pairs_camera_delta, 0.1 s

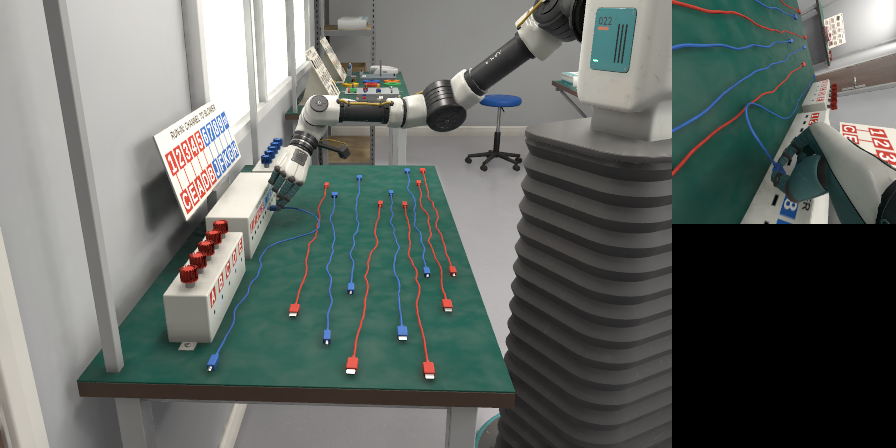R -134 -48 1442, -51 81 30, 5 37 -93, 2, tips 17 35 124, 16 59 125, 7 45 63, -10 43 56, -22 42 51. Base. Camera 507, -1 -94 -35

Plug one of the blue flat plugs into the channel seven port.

position x=-9 y=-1 z=+2 rotation rx=+0.2 ry=-0.7 rz=+0.1 grip=-2 thumb thumb_x=+1 thumb_y=+29 thumb_z=-13 index index_x=+6 index_y=-29 index_z=-14 middle middle_x=+0 middle_y=+0 middle_z=+0 ring ring_x=+0 ring_y=+0 ring_z=+0 little little_x=+0 little_y=+0 little_z=+0 | base forward=+0 left=+0 turn_left=+0.0
